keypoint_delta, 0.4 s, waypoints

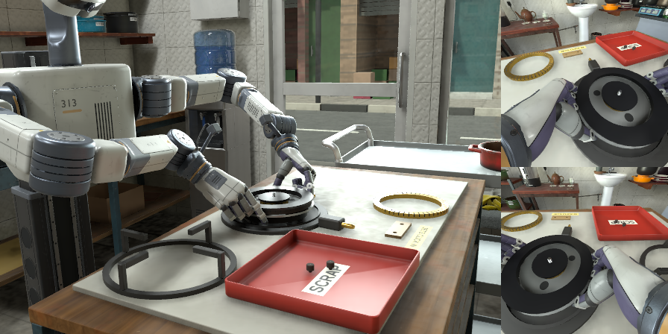R -14 369 1098, 43 82 37, 64 0 -77, 59, tips 10 -1 124, 11 102 124, 7 44 73, -10 40 65, -21 40 58. L 88 369 1210, -33 82 -46, -82 -1 57, 60, tips 10 2 124, 11 -103 123, 6 -44 72, -10 -40 64, -22 -39 58. Base. Camera 406, -1 23 97, 100 3 0

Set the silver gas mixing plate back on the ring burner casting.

R497501499525501471475500532t505529500i505467502m500500497r500500497l500500498 L499500500530501481469499521t505474500i505531503m500500497r500500497l501500498
